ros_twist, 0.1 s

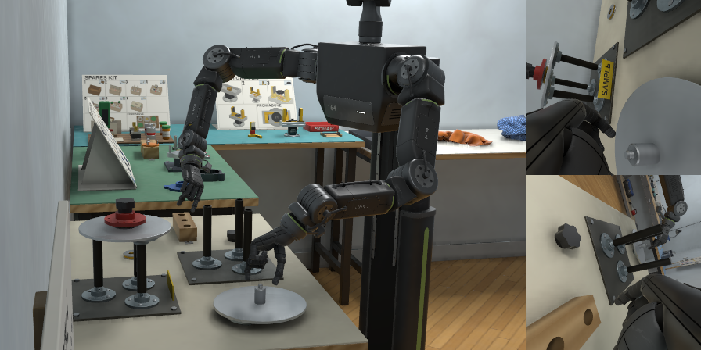R 471 -290 92, 45 -2 -89, 11 99 4, 54, tips 12 -6 104, 13 85 105, 5 36 62, -9 34 55, -18 33 50. L 631 282 80, 40 24 -88, -50 87 0, 34, tips 13 -7 104, 13 -71 105, 5 -37 63, -8 -34 55, -18 -33 50. Base. Camera 1575 1510 649, -59 -78 -21, -80 60 2

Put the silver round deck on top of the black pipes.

right_twist: {linear: {x: -0.001, y: -0.056, z: -0.028}, angular: {x: -0.09, y: -0.08, z: 0.26}}
right_gripper: {position: 0.054}
right_thumb: {thumb_x: 0.000, thumb_y: 0.000, thumb_z: 0.000}
right_index: {index_x: 0.000, index_y: 0.000, index_z: 0.000}
right_middle: {middle_x: 0.000, middle_y: 0.000, middle_z: 0.000}
right_ring: {ring_x: 0.000, ring_y: 0.000, ring_z: 0.000}
right_little: {little_x: 0.000, little_y: 0.000, little_z: 0.000}
left_twist: {linear: {x: -0.002, y: -0.004, z: 0.003}, angular: {x: 0.00, y: 0.00, z: 0.00}}
left_gripper: {position: 0.035}
left_thumb: {thumb_x: 0.000, thumb_y: 0.000, thumb_z: 0.000}
left_index: {index_x: 0.000, index_y: 0.000, index_z: 0.000}
left_middle: {middle_x: 0.000, middle_y: 0.000, middle_z: 0.000}
left_ring: {ring_x: 0.000, ring_y: 0.000, ring_z: 0.000}
left_little: {little_x: 0.000, little_y: 0.000, little_z: 0.000}
cmd_vel: {linear: {x: 0.000, y: 0.000}, angular: {z: 0.00}}
